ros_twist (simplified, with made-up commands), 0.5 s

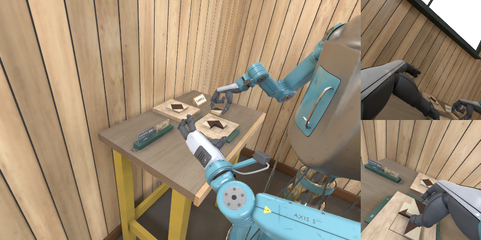R 433 -106 105, 13 31 -94, 93 -36 0, 25, tips 15 19 124, 15 73 125, 7 45 64. L 426 243 199, 6 -99 -12, -95 -2 -32, 96, tips 15 12 123, 21 -106 124, 4 -106 125. Base. Camera 369 697 476, 25 -84 -49, -94 -33 8

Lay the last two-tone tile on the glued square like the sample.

right_twist: {linear: {x: -0.063, y: 0.067, z: -0.090}, angular: {x: 0.00, y: 0.00, z: 0.14}}
right_gripper: {position: 0.009}
right_thumb: {thumb_x: 0.000, thumb_y: 0.000, thumb_z: 0.000}
right_index: {index_x: 0.000, index_y: 0.000, index_z: 0.000}
right_middle: {middle_x: 0.000, middle_y: 0.000, middle_z: 0.000}
left_twist: {linear: {x: 0.000, y: 0.000, z: 0.000}, angular: {x: 0.00, y: 0.00, z: 0.00}}
left_gripper: {position: 0.096}
left_thumb: {thumb_x: 0.000, thumb_y: 0.000, thumb_z: 0.000}
left_index: {index_x: 0.000, index_y: 0.000, index_z: 0.000}
left_middle: {middle_x: 0.000, middle_y: 0.000, middle_z: 0.000}
cmd_vel: {linear: {x: 0.000, y: 0.000}, angular: {z: 0.000}}
